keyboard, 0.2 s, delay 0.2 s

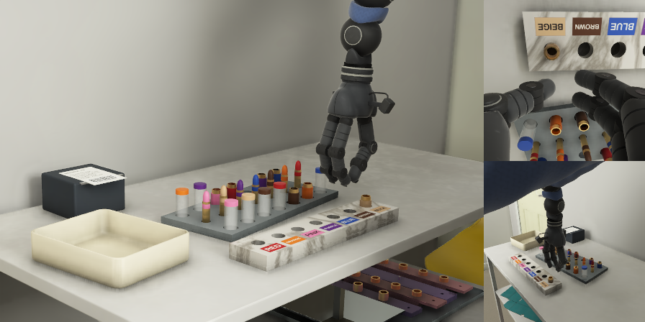R 211 384 1507, -5 100 -5, -73 -7 -68, 21, tips 0 -23 176, 15 22 177, -15 21 178. Camera 472, 1 24 97, 100 -2 0

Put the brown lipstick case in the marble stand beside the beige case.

> a10 r2 w4 q8 x9 thumb 0 -3 1 index 0 1 1 middle 0 3 1
